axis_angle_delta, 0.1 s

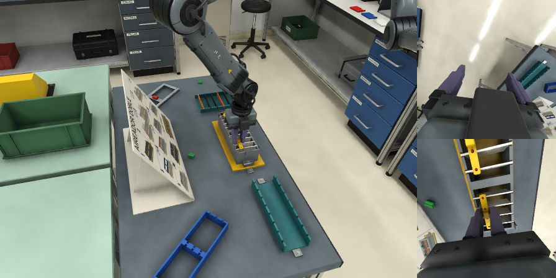R 42 -344 928, 0 0 -100, 32 95 0, 19. L 461 -53 1154, 0 0 -100, 0 -100 0, 94. Base. Camera 625 -867 1631, -61 42 -67, 55 83 1

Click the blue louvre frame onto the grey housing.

right position: -0.1 0.0 1.1; rotation: 0.84 0.24 -0.49 0.1
left position: 0.0 0.0 0.0
base: 0.0 0.0 0.0
